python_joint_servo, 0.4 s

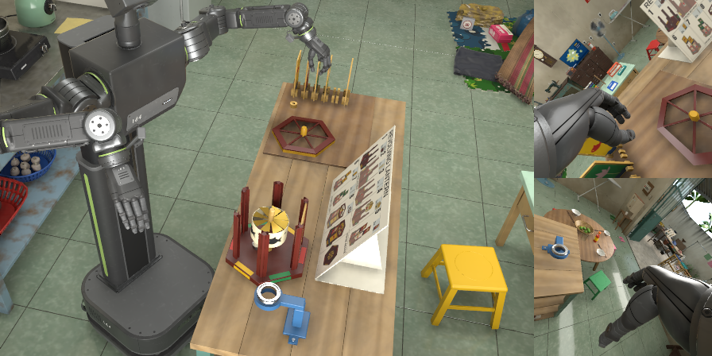R joints 166 76 -146 128 -101 81 -114, 432 -339 1200, 0 0 -100, 94 -34 0, 81, tips 13 -10 103, 18 89 104, 3 90 105, -11 90 102, -24 88 86. L joints 116 127 -101 106 82 -67 -5, 281 615 1064, 1 -1 -100, -96 -28 -1, 18, tips 12 -24 105, 20 -55 105, 5 -55 105, -8 -34 55, -18 -33 50. Torso joints 792. Base. Camera 1157 -877 2102, -43 61 -67, 79 62 6
right.servo_j([2.901, 1.335, -2.549, 2.241, -1.756, 1.412, -1.992])
right.gripper.move(0.081)
right.move_thumb(0.013, -0.010, 0.103)
right.move_index(0.018, 0.089, 0.104)
right.move_middle(0.003, 0.090, 0.105)
right.move_ring(-0.011, 0.090, 0.102)
right.move_little(-0.024, 0.088, 0.086)
left.servo_j([2.023, 2.218, -1.758, 1.851, 1.422, -1.163, -0.090])
left.gripper.move(0.018)
left.move_thumb(0.012, -0.024, 0.105)
left.move_index(0.020, -0.055, 0.105)
left.move_middle(0.005, -0.055, 0.105)
left.move_ring(-0.008, -0.034, 0.055)
left.move_little(-0.018, -0.033, 0.050)
torso.move(0.792)
base.move(0.000, 0.000, 0.000)

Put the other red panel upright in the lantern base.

right.servo_j([2.900, 1.336, -2.550, 2.242, -1.759, 1.412, -1.991])
left.servo_j([1.957, 2.248, -1.643, 1.525, 1.538, -1.179, -0.361])
left.gripper.move(0.017)
torso.move(0.793)
